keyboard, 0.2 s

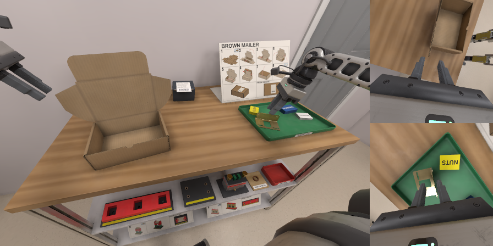R 369 316 466, -25 96 7, 27 0 96, 28. L -399 170 338, 43 89 15, 32 1 -95, 34. Base. Head -22 40. Camera 1234, 0 64 77, 100 0 0

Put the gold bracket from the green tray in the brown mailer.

R> d3 f18 w6
